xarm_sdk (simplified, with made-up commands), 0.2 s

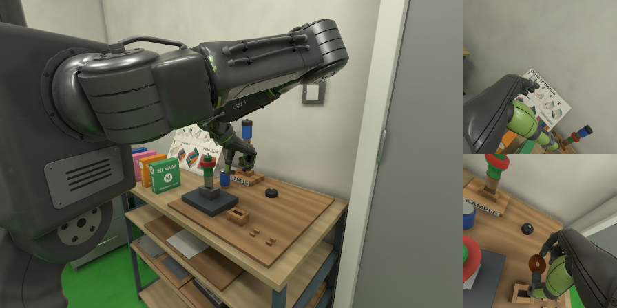R 447 -205 947, 2 0 -100, 81 -59 1, 19, tips 17 20 108, 18 65 108, 6 45 64, -10 41 58, -22 41 53. L 429 299 1220, 53 -81 -25, -84 -54 -3, 96, tips 15 12 123, 21 -106 124, 4 -106 125, -13 -107 122, -28 -104 102. Base. Camera -175 -440 1213, 88 38 -29, 39 -92 -1
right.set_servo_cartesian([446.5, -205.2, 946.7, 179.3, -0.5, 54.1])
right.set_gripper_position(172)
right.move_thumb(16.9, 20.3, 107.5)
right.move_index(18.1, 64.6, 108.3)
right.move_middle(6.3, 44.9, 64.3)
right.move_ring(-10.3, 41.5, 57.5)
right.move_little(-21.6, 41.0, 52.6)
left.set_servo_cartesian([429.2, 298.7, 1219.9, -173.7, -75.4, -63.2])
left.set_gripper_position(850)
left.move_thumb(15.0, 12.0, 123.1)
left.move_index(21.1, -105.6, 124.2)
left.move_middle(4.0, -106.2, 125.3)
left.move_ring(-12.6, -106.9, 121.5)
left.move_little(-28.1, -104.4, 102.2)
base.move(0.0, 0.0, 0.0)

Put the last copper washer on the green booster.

right.set_servo_cartesian([439.7, -175.3, 974.8, 179.4, -0.5, 63.1])
right.set_gripper_position(36)
right.move_thumb(15.8, 22.2, 106.2)
right.move_index(18.8, 59.4, 106.2)
right.move_middle(6.3, 45.0, 64.3)
right.move_ring(-10.5, 41.8, 57.2)
right.move_little(-21.1, 40.9, 52.6)
left.set_servo_cartesian([429.2, 298.7, 1219.6, -173.5, -75.4, -63.4])
